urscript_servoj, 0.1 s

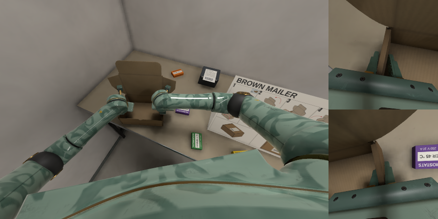R joints 58 20 -84 95 62 -103 123, 476 -70 801, 39 -9 -91, -23 -97 0, 9. L joints 37 25 -54 98 38 -95 66, 527 154 807, 55 8 -83, -21 -95 -24, 24. Torso joints 338. Base. Camera 129 -12 1360, 51 -9 -85, -17 -98 0
servoj([1.0148, 0.3458, -1.4743, 1.6667, 1.0738, -1.8010, 2.1477]) # right
rq_move(233) # right
servoj([0.6432, 0.4417, -0.9467, 1.7098, 0.6629, -1.6590, 1.1433]) # left
rq_move(199) # left
set_torso([0.338])
set_base([0.000, 0.000, 0.0000])

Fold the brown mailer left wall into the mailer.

servoj([1.0128, 0.3463, -1.4786, 1.6638, 1.0662, -1.7917, 2.1389]) # right
rq_move(240) # right
servoj([0.6340, 0.4432, -0.9694, 1.6759, 0.6045, -1.5944, 1.1415]) # left
rq_move(213) # left
set_torso([0.337])
set_base([0.000, 0.000, -0.0001])
